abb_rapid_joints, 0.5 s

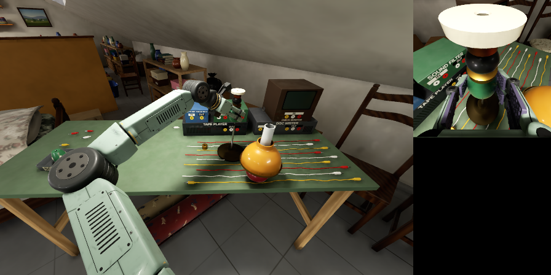R joints -48 99 75 95 72 50 9, 851 -166 1006, 46 -68 -57, -83 -55 -1, 54. Torso joints 566. Base. Camera 244 -5 1313, 81 -5 -58, -6 -100 0
MoveAbsJ [-48.4,99.2,74.6,95.2,72.0,49.6,9.0], vmax, fine, tool0;
g_MoveTo 53.9;
Set_torso [566.4];
Set_base [0.0,0.0,0.0];

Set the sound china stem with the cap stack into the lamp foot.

MoveAbsJ [-49.0,97.2,76.3,96.5,73.1,47.9,8.9], vmax, fine, tool0;
g_MoveTo 49.2;
Set_base [-0.1,-0.2,0.0];
